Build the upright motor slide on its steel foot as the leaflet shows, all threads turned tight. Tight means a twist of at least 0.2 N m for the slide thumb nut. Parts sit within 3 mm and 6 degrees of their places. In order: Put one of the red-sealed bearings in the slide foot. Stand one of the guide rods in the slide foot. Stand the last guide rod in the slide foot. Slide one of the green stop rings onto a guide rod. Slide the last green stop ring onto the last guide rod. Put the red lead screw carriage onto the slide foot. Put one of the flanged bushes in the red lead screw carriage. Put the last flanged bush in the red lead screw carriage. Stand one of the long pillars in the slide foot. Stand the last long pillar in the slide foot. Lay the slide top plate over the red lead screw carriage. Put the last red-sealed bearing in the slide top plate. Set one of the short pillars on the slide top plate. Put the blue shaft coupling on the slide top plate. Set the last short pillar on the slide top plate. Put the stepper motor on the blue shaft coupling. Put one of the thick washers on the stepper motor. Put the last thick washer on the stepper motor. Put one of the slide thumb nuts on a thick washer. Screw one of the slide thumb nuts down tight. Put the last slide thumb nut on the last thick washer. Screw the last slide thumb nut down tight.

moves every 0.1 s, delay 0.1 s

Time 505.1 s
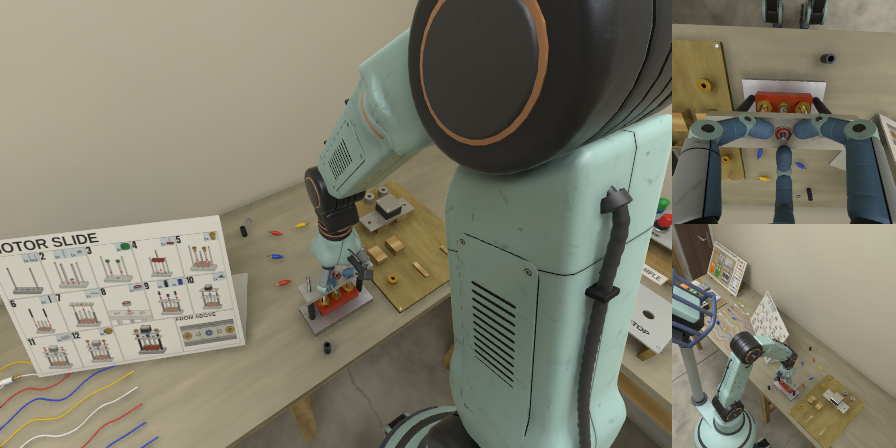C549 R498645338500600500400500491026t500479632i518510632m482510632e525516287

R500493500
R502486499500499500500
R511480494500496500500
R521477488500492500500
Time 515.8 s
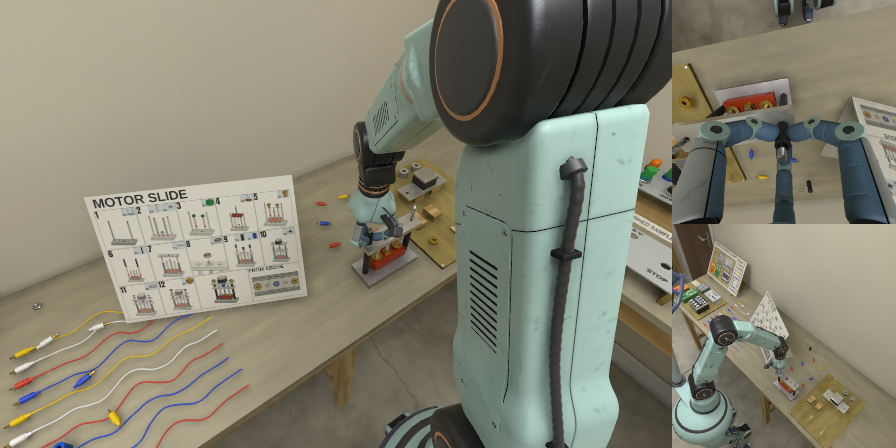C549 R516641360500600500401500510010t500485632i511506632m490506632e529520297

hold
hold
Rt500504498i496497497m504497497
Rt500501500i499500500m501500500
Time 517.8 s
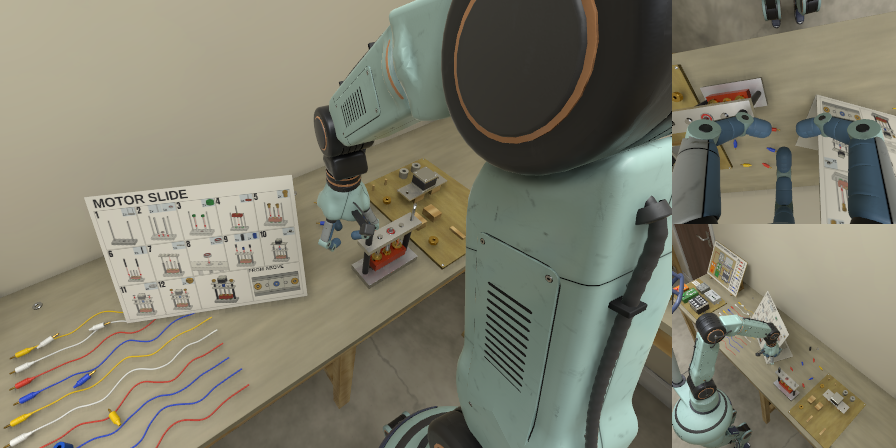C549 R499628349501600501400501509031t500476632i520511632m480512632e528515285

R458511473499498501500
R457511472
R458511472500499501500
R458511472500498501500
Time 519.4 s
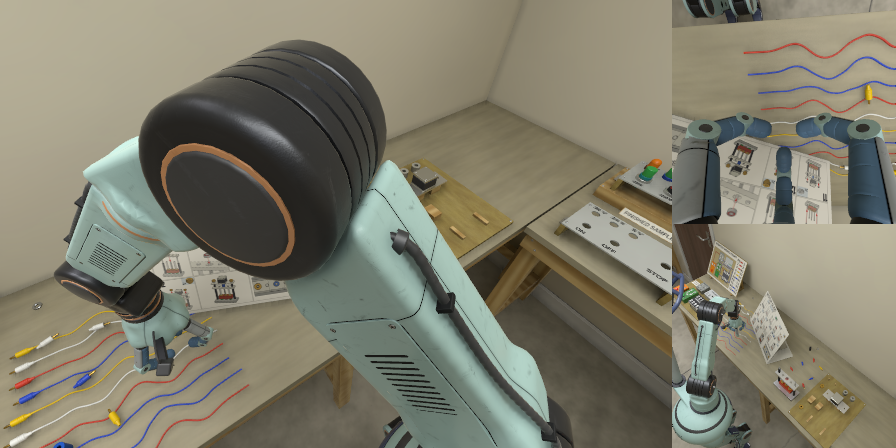C549 R425647300501600501400501499031t500476632i520511632m480512632e491529281

R458511473499498501500
R458511472
R457511472500499501500
R458511473500498501500
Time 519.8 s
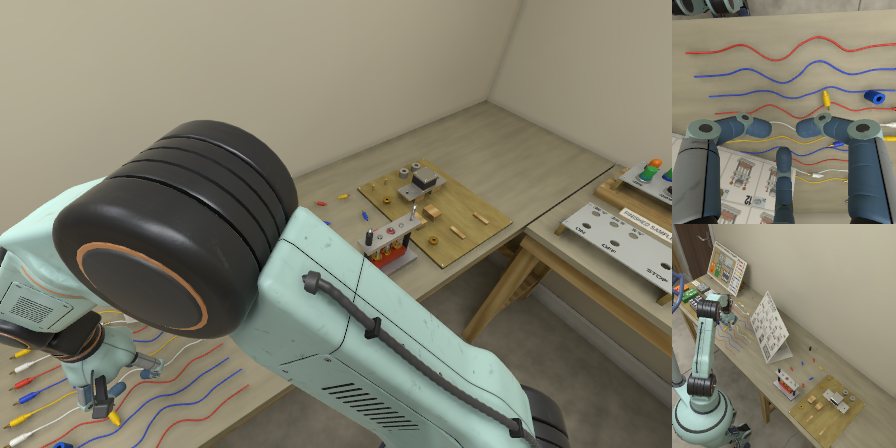C549 R406652287501600500400501497031t500476632i520511632m480512632e478538277

R458511474
R457511473500499500500
R458512473500499500500
R459513473500498501500
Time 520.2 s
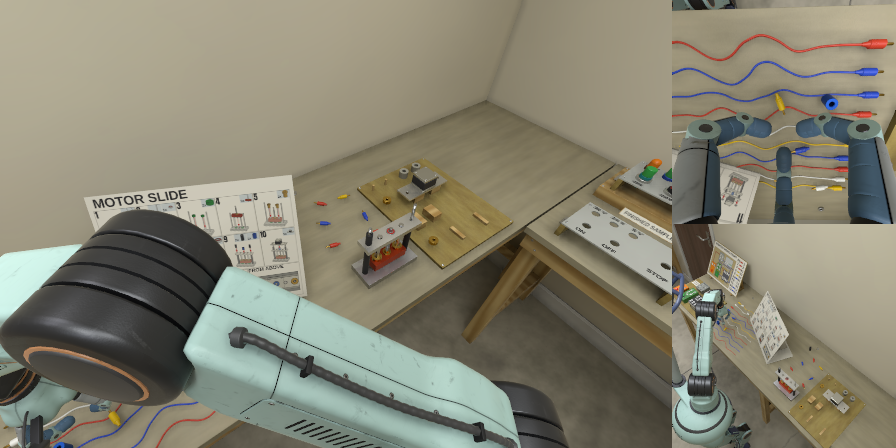C549 R388657275501600500400501495031t500476632i520511632m480512632e466552271

R467516479
R480522488
R491520494
R497510498
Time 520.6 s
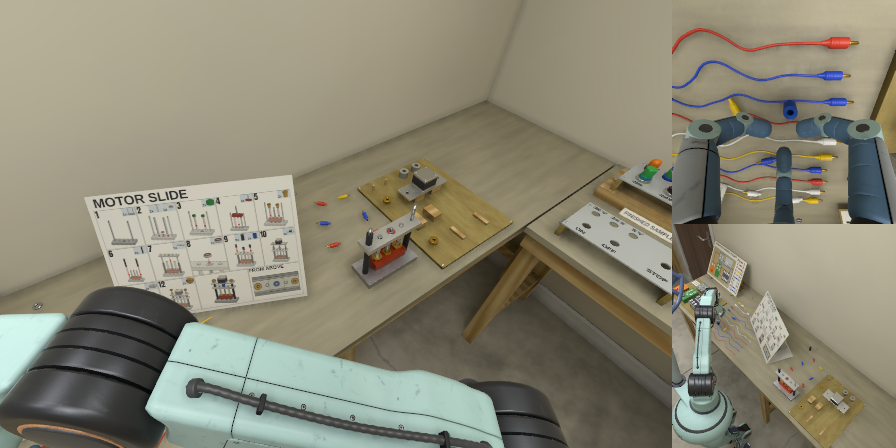C549 R376665267501600500400501493031t500476632i520511632m480512632e456568266

R499502500
hold
hold
hold
R501507496
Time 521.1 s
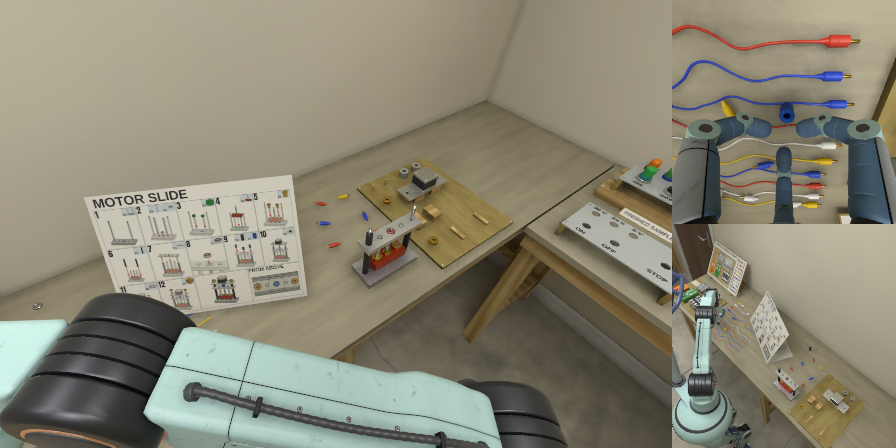C549 R375666267500600500400500493031t500476632i520511632m480512632e456570265

R502514492
R501518493
R500519497
R500516499
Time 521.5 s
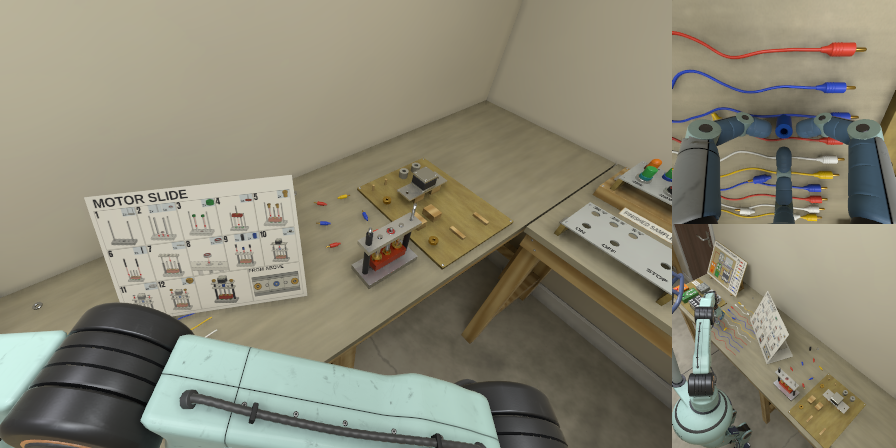C549 R376672265500600500400500493031t500476632i520511632m480512632e455572264

R500512500
hold
R501502500
hold
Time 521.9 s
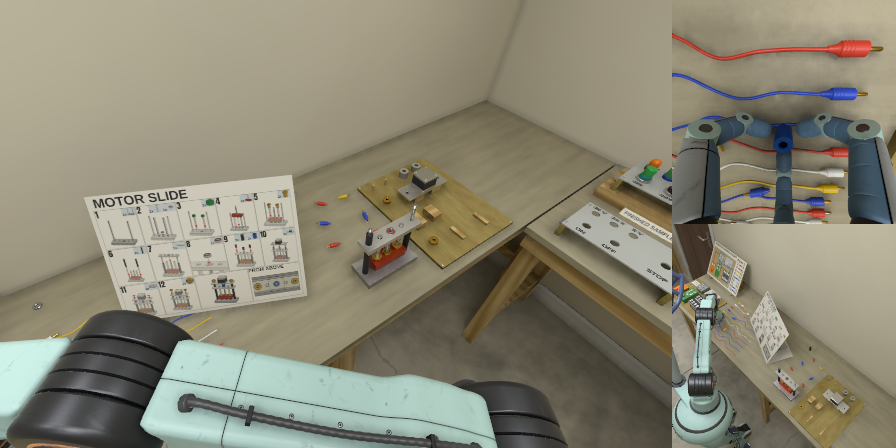C549 R376676264500600500400500493031t500476632i520511632m480512632e454575264

R500500500
Rt500506500i496498500m504498500
hold
Ri496498500m504498500
Rt500503500i496498500m504498500
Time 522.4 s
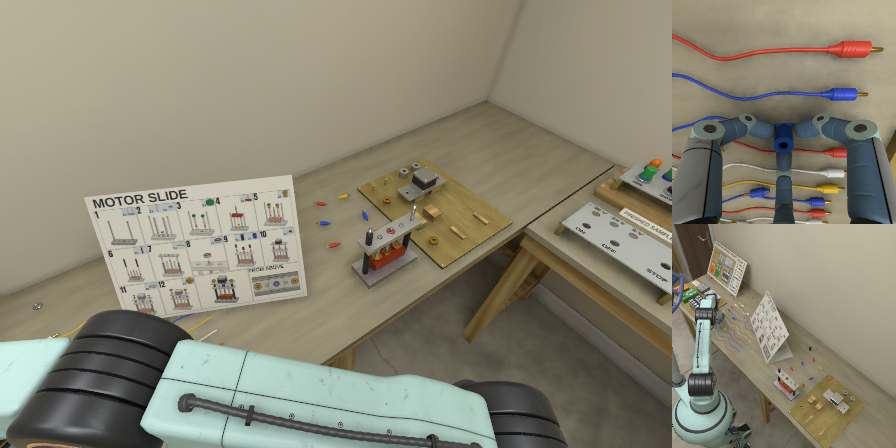C549 R376677264500600500400500493024t500481632i518510632m482510632e454575264

Rt500503500i496498500m504498500
Rt500503500i496498500m504498500
Rt500499500i499500500m500499500
Rt500501498i496498497m504498497
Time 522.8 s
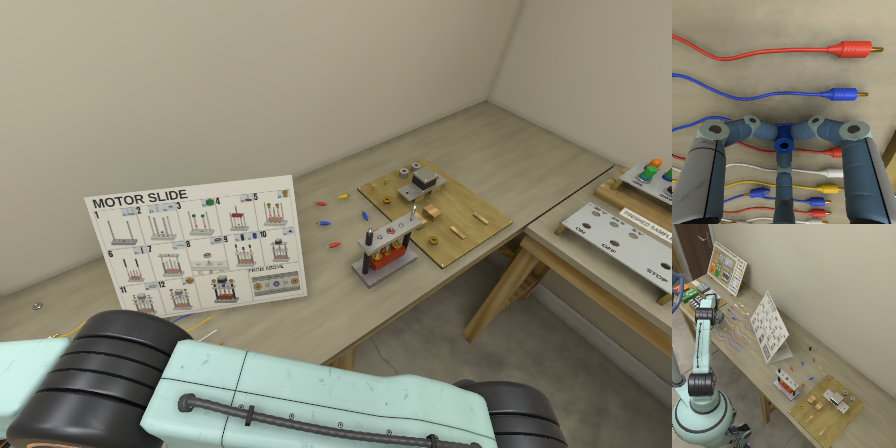C549 R376677264500600500400500493017t500484633i514508633m486508633e454575264

Rt500505496i492495494m508495494
Rt500508495i490494492m511494492
R500498500m509495494
R503488502i491495494
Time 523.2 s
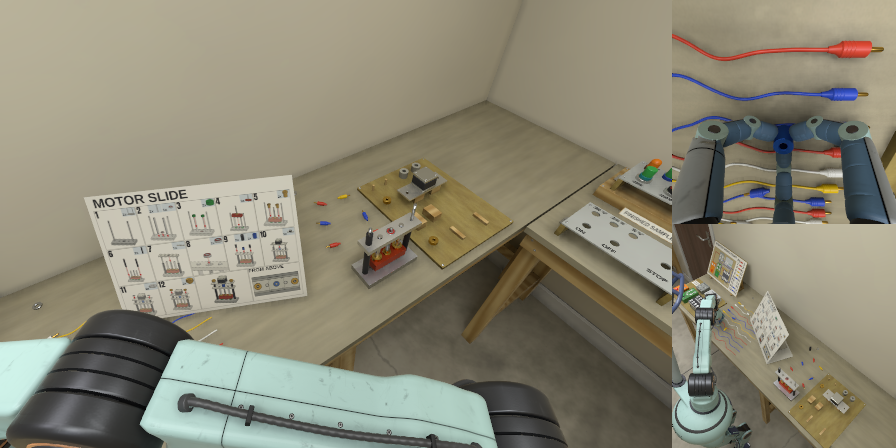C549 R376677264500600500400500493015t500484631i513507632m487507631e454575264

R508477506
R521474514t500506497
R533478522
R540482526
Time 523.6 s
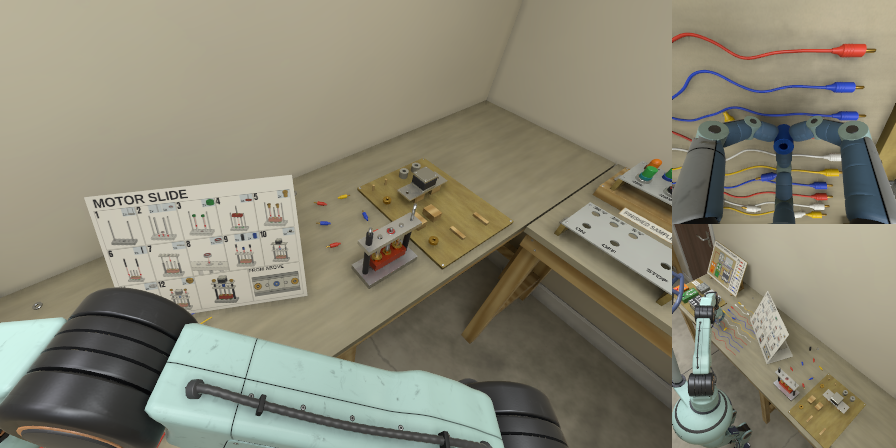C549 R381669268500600500400500493014t500484631i513507631m487507631e457565266

R541485527
R542486528
R542486528500499499500
R542486528
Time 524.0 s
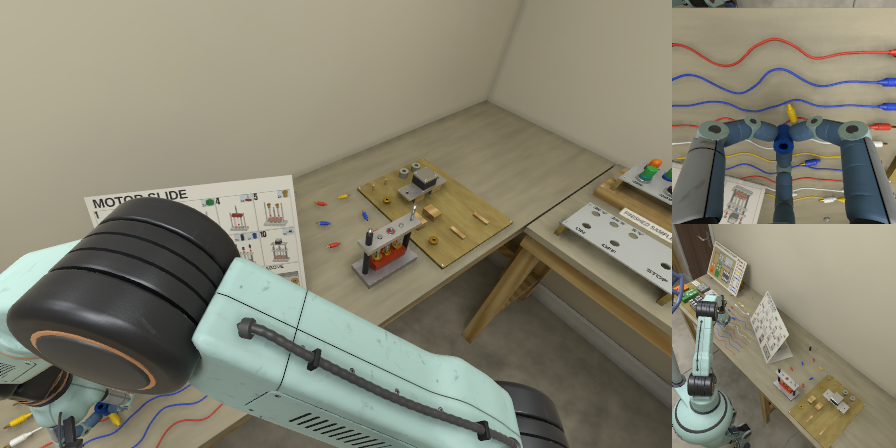C549 R398662280499600500400499493014t500484631i513507631m487507631e469548273

R541486528
R542486528
R541487527
R541487527
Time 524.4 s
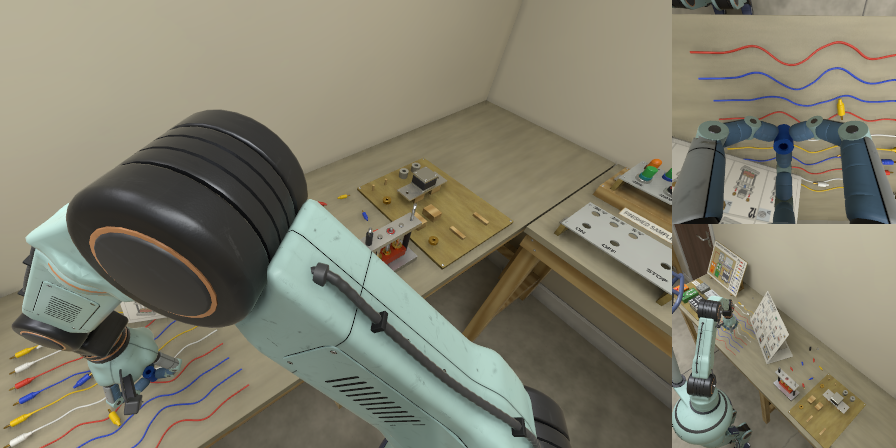C549 R417656292499600500400499493014t500484631i513507631m487507631e481536279

R541486528
R542486528
R542486528
R541486527
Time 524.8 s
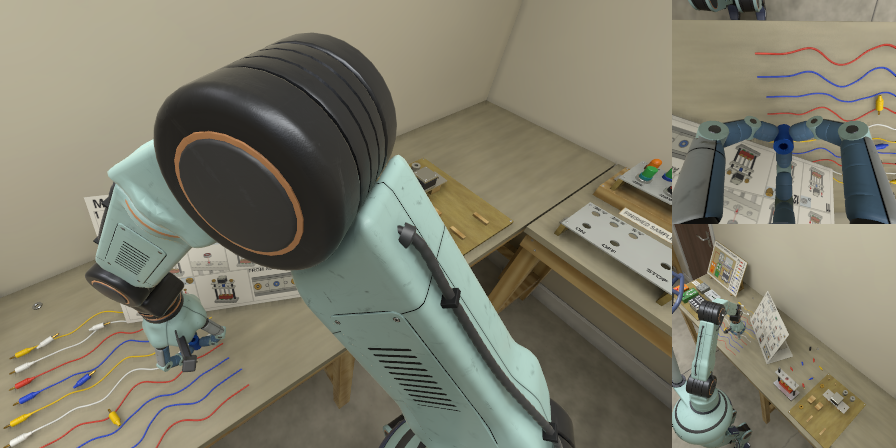C549 R435650304499600500400499493014t500484631i513507631m487507631e494527283

R541487527
R541487528
R541487528
R541486527
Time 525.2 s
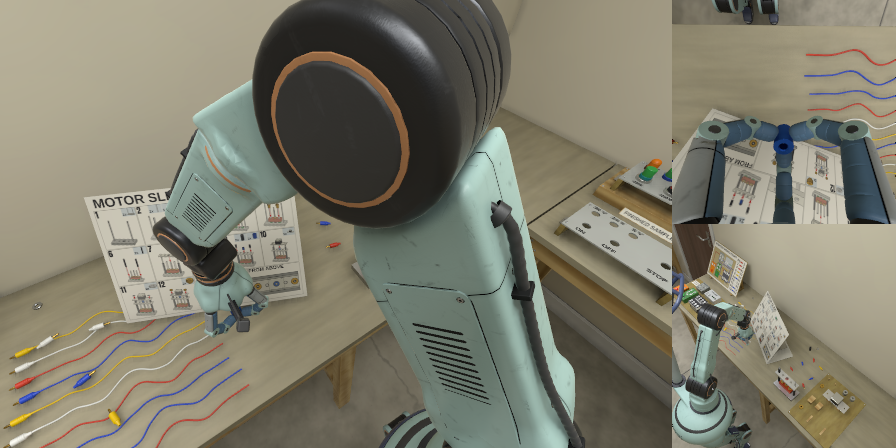C549 R453644317499600500400499493014t500484631i513507631m487507631e507521285

R542486528
R542487528
R541487528
R541486528
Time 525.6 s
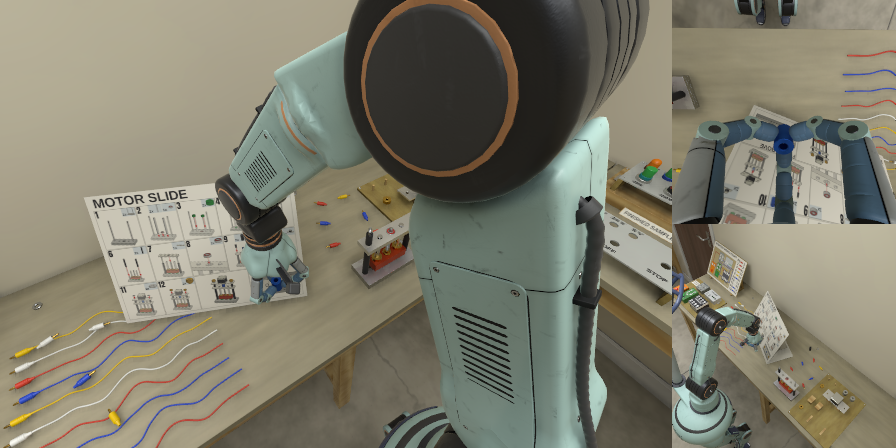C549 R471638329499600500400499493014t500484631i513507631m487507631e518517284

R541486527
R541487527500500499500
R541487529
R541487529
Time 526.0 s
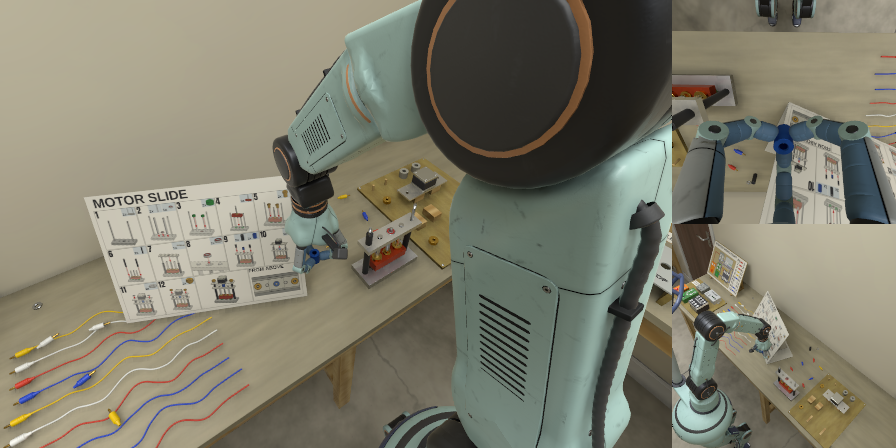C549 R490632342500600500400500493014t500484631i513507631m487507631e525515284

R541486528
R541486528
R542487528
R541489528500500500500
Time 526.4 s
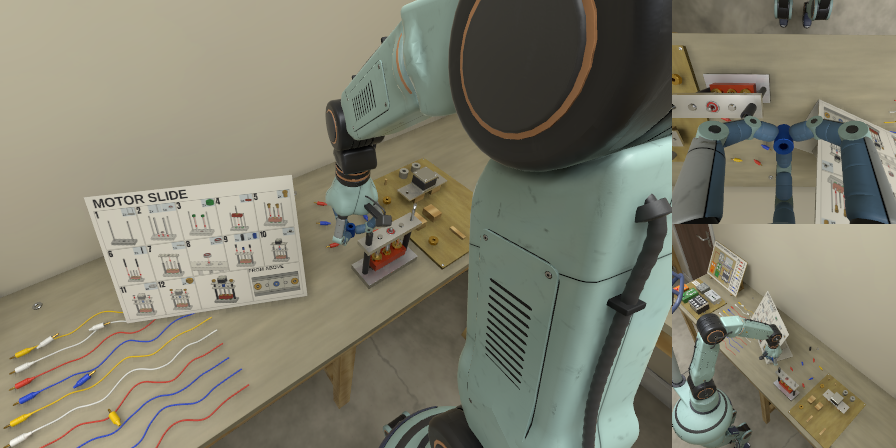C549 R508626354500600500400500493014t500484631i513507631m487507631e529515286

R539494527
R535507524
R529520520
R518528512
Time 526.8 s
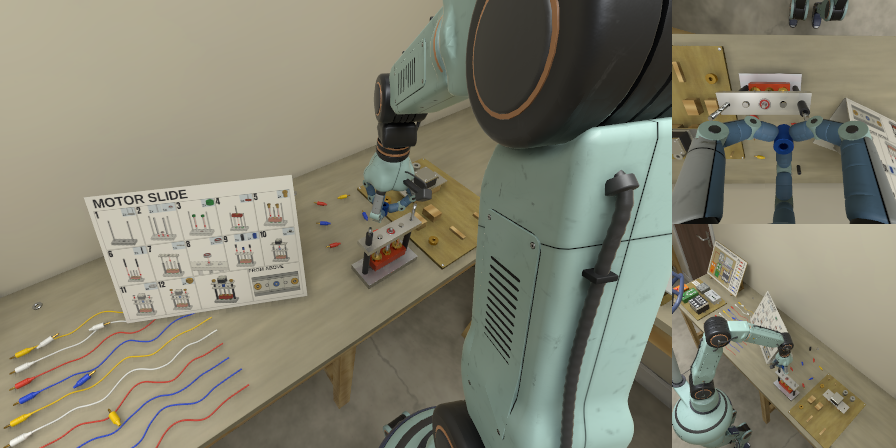C549 R525624366499600500400499492014t500484631i513507631m487507631e533517292

R508528505
R502518502
Rt500506496m508494494
hold
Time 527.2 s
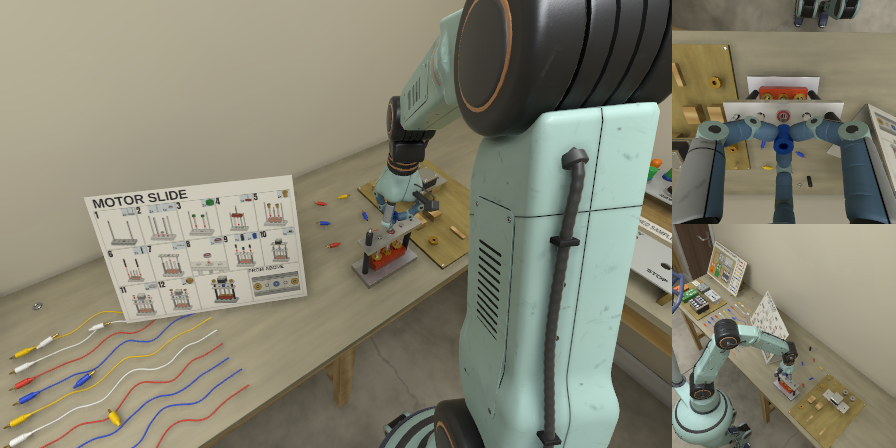C549 R530635369500600500400500492014t500484631i513507631m487507631e534521300

R500500499
hold
hold
R500506500
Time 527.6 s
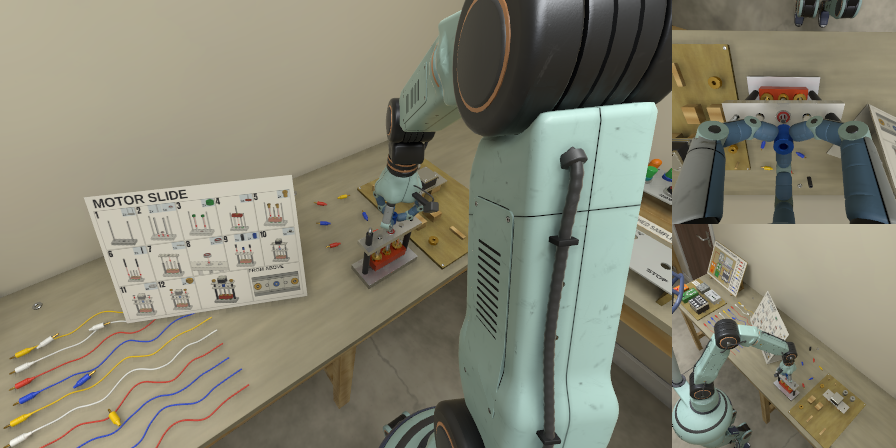C549 R530635369500600500400500492014t500484631i513507631m487507631e533521300

R501512499
R501512499
R500509500
R500507500
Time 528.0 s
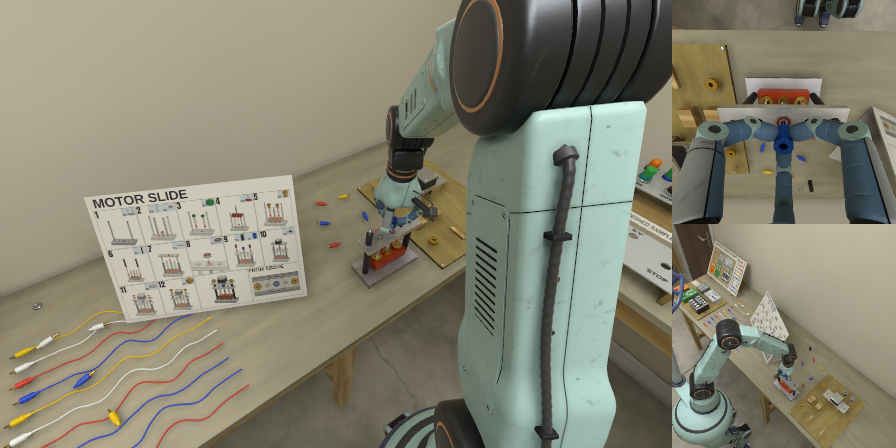C549 R530639369500600500400500493014t500484631i513507631m487507631e533522302

R500506500
hold
hold
hold
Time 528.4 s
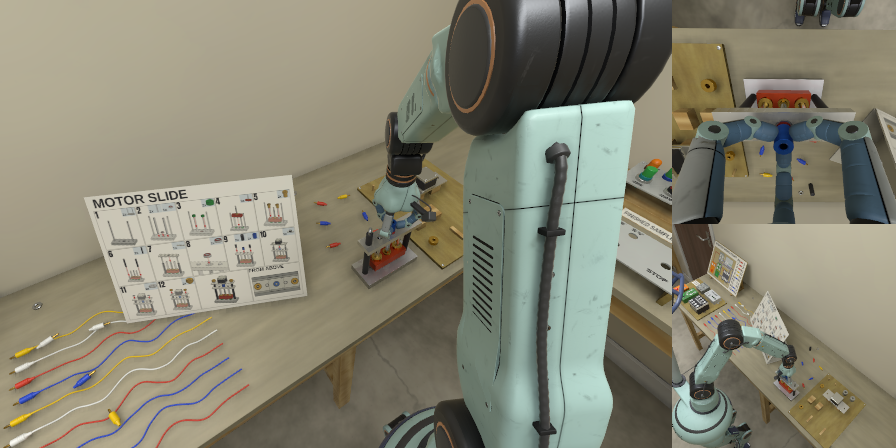C549 R530642369500600500400500493014t500484631i513507631m487507631e533523303

R500503500
R500506500
hold
hold
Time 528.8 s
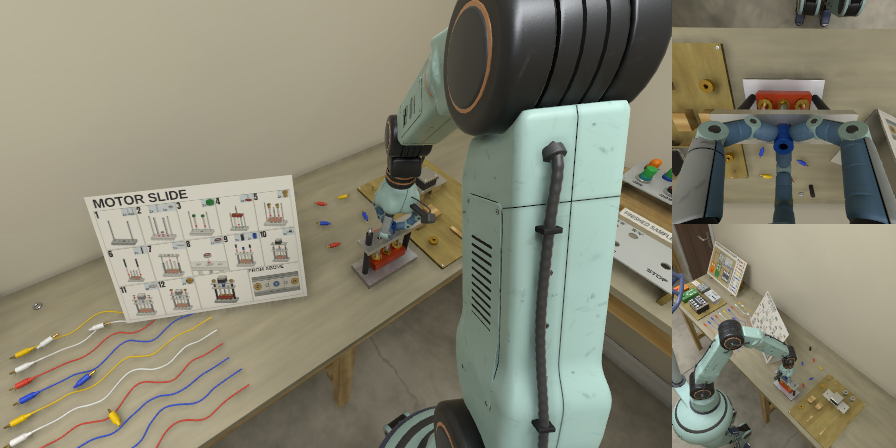C549 R530643369500600500400500493014t500484631i513507631m487507631e533523304

hold
Rt500503498i496497497m504497497
Rt500501500i499500500m501500500
Rt500498500i502501500m498501500
Rt500496500i503502500m497502500
hold
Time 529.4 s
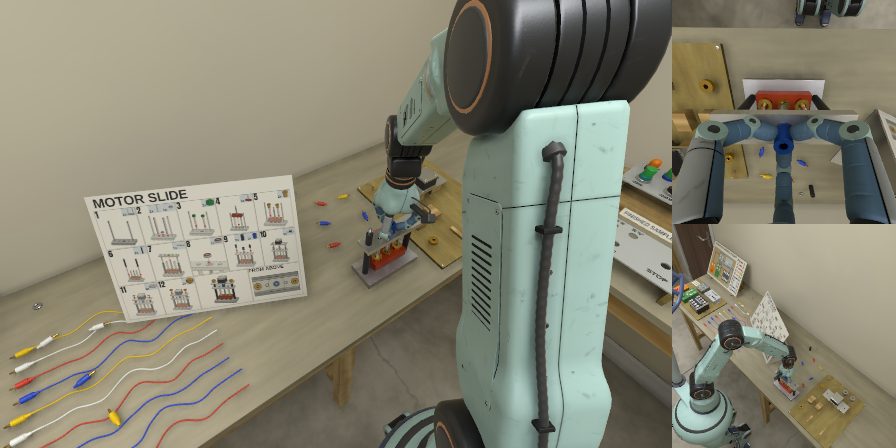C549 R530643369500600500400500493017t500483632i514508632m486508632e533523304

hold
Ri502501500m498501500
Rt500499501i502501501m498501501
R500498500
R500493500m499501501
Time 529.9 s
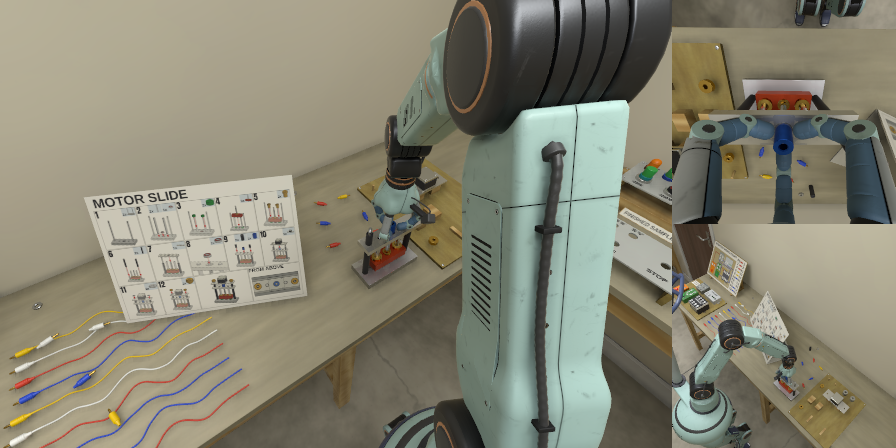C549 R530643369500600500400500493024t500480632i518510632m483510632e533523304

R499486500
R498479500
R490474500
R478473500500499500500
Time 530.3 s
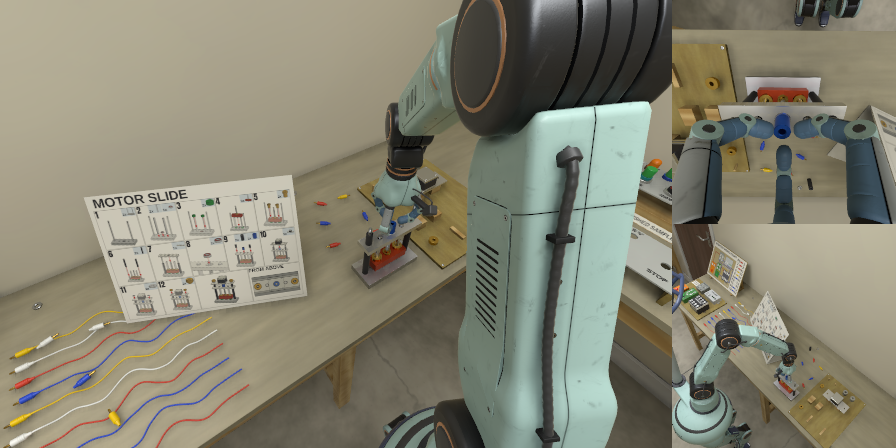C549 R529636369500600500400500493025t500479632i518510632m482510632e533521301

R470474500500498500500
R466475499500497500500
R470485499
R479501500499499500500
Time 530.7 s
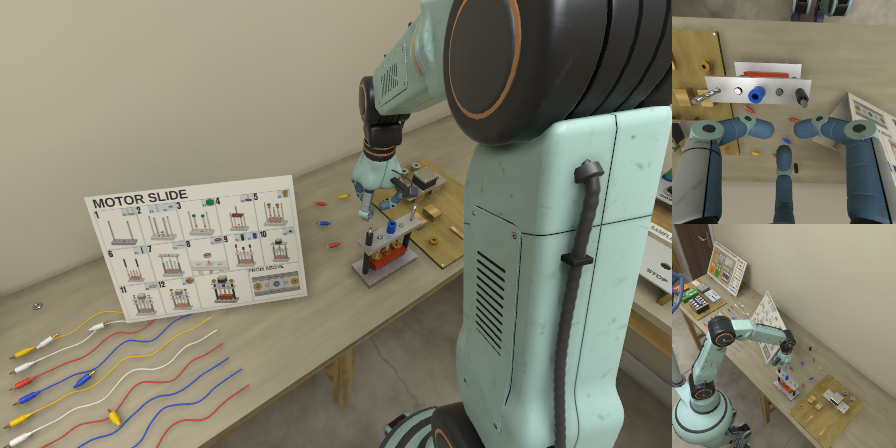C549 R516625369500600501401500489025t500479632i518510632m482510632e531519295

R489509500499499500500
hold
hold
hold
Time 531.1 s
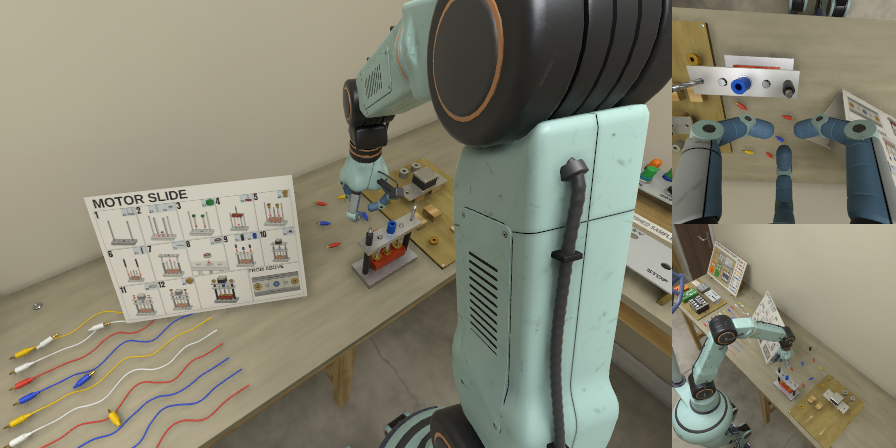C549 R512627368500600500401500488025t500479632i518510632m482510632e529519296

R500500500
hold
B501504500
B503512500
B505521500
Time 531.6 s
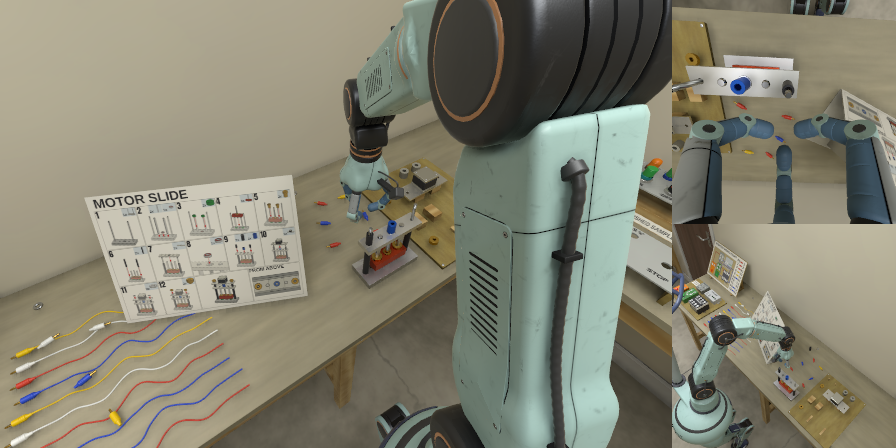C549 R512627368500600500401500488025t500479632i518510632m482510632e528520296

B506527500
B506529500
B505527500
B504521501
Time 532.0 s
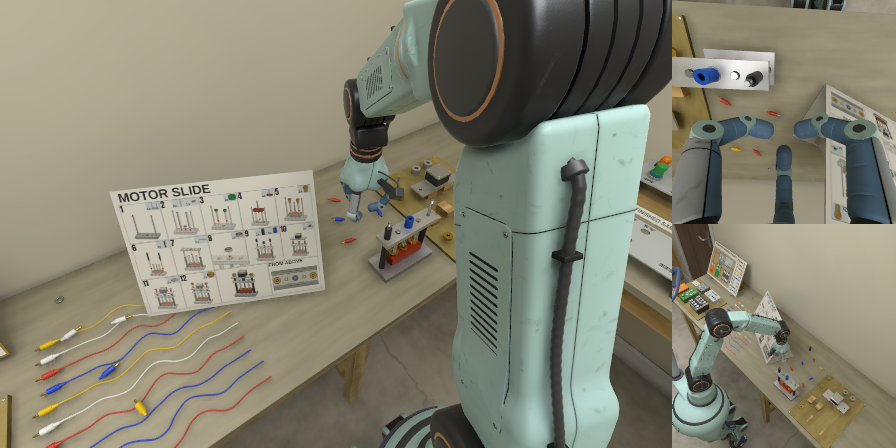C549 R512627368500600500401500488025t500479632i518510632m482510632e531519297

B503513501
hold
B500497499
B500491500
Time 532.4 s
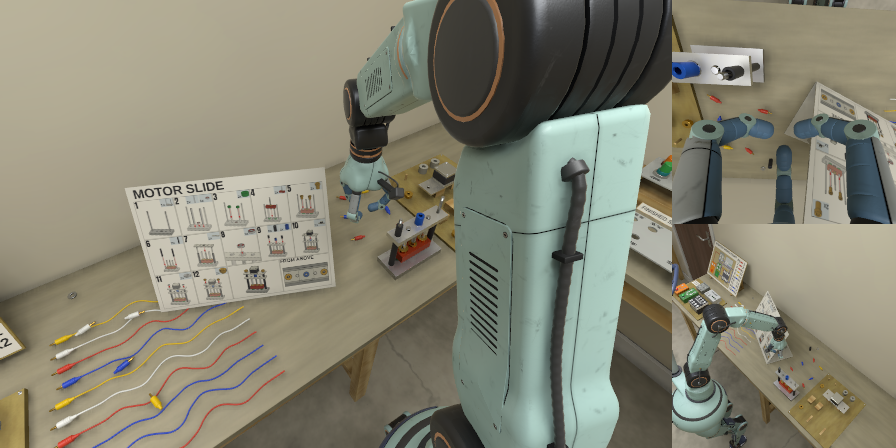C549 R512627368500600500401500488025t500479632i518510632m482510632e529519296

B500487500
B500482500
B500478500
B500474500
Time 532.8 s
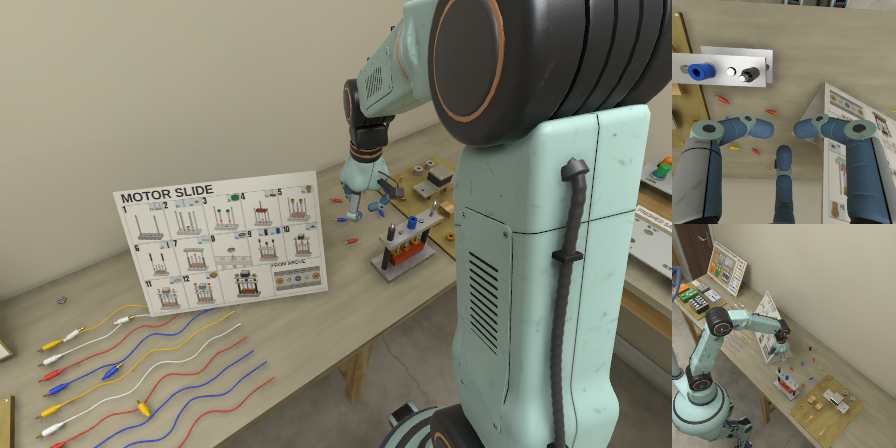C549 R512627368500600500401500488025t500479632i518510632m482510632e528519295

B500470500
B500467500
B500466500
B500465500
